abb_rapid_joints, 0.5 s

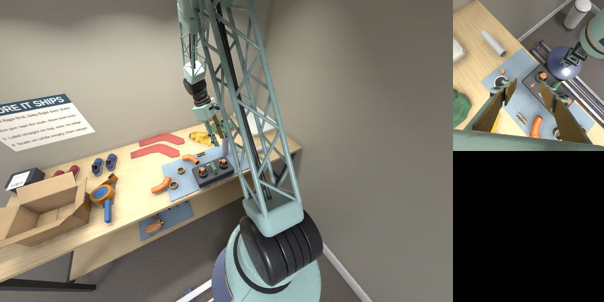R joints 20 38 113 -19 46 -28, 583 -283 229, -32 -13 -94, -40 92 1, 69. Torso joints 226. Base. Camera 39 156 856, 51 -47 -73, -68 -73 0
MoveAbsJ [19.8,38.2,113.0,-19.1,45.8,-28.1], vmax, fine, tool0;
g_MoveTo 69.0;
Set_torso [226.2];
Set_base [0.0,0.0,0.0];

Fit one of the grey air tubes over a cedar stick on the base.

MoveAbsJ [22.1,41.1,104.3,-21.0,49.0,-36.5], vmax, fine, tool0;
Set_base [0.0,-0.1,0.0];
